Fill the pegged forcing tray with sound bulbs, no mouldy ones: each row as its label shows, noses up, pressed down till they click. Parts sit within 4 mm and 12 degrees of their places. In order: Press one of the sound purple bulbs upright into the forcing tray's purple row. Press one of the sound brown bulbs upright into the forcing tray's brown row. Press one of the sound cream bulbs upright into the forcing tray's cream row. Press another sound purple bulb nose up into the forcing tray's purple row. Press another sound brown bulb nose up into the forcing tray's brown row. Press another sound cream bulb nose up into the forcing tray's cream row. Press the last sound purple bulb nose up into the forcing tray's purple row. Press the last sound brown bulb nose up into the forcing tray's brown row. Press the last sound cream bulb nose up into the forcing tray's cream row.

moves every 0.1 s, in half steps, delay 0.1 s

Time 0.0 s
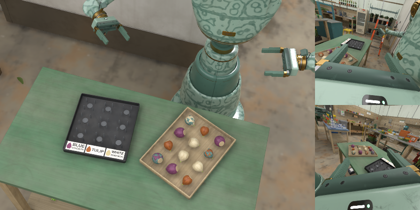C558 R467869559556507417426459447110e492853649 L618850520400507505505503600110e713851578

hold
B500497495
B501489481
B503479463
B503470449
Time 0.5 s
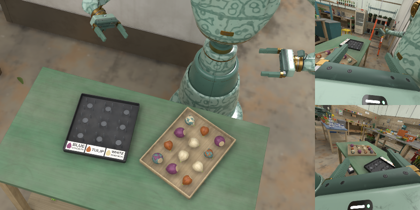C558 R460868567551507414423459451110e490853655 L609851519401507511511503599110e706851572

B503465441
B503464439
B503466443
B502472453
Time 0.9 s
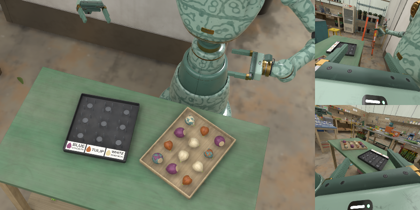C558 R440869591536507407416459464110e485853670 L580850519404507527527503596110e688851558

B502481468
B501492485
L507500498
hold
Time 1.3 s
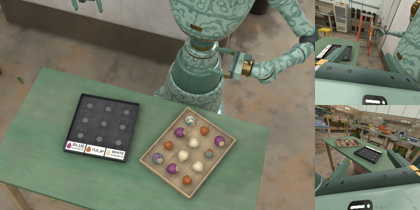C558 R433869604529507404413459471110e483853682 L566850521406507534535503594110e673851549

hold
hold
R504494483505494494500 L495498496500500497500
R516484461512490489495 L494498488498498493495
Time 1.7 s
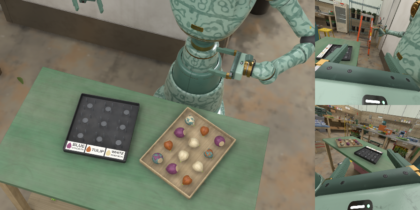C558 R433868602531508405413461469110e482852681 L566850521406508534534503594110e673851549

R523474436521484484500 L491498480499496489500
R526466418528482479496 L486496476497496485494
R529460407530482476500 L481494469495494481500
R531460402532486477495 L478492464496494476495
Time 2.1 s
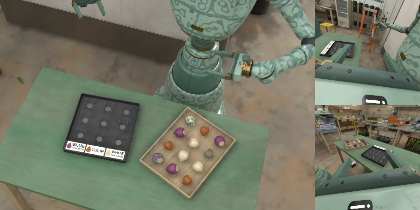C558 R439861585545519413414482452101e472849677 L563850516407519531531501595099e672848542

R532458400531490481500 L477492458496492473500
R531456402530494483496 L475492454494492472495
R531458402530498486500 L475492454494492472500
R530458400530502488495e437468435 L474494456494492472494
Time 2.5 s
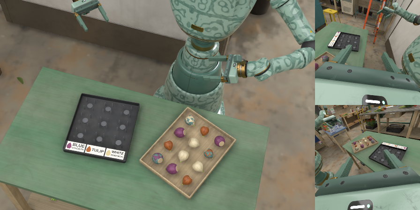C558 R445853565553530421416503446092e460845669 L558848507411537525527499596089e669843532

R530458400530506491500e440466428 L474492456494492472500
R528458402531512494495e445462422 L475492454494490472495
R528458402530516498500e454466414 L477492455494490472500
R528456402527518501495 L477492455493492471495
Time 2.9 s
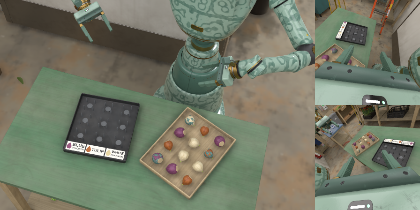C558 R453844540550547428414522455082e444835648 L552847496421558517519497598078e657836518

R527456401527522504500 L475492454493492471500
R527458401529524508496 L474492456494492472495
R530458400528528513500 L476492457494492472500
R531456402527532517495 L477490458494492472494
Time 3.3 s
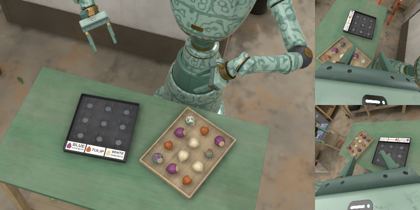C558 R460835518535565433406525476073e440829622 L546845486435575510512497599068e645827508

R533456403528534520500 L480490461495492475500
R535458407528534523495 L484492466495494478495
R535460415527534524500 L486494473495496483500
R536464431523532526500e546412393 L488494477496496486500
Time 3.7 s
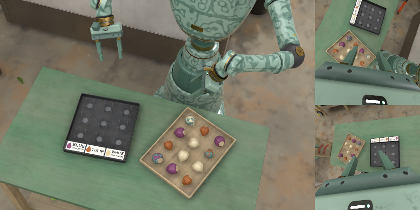C558 R467826498508582443401513504063e446814592 L542843478448585505508499600057e634819503

R532478464516526521500e533424434 L493496484496496489500
R522490495510518513500e516448471 L495496491498496493500
R511498506505510507500e506472489 L496496499498498496500
Re503492497 L497498500
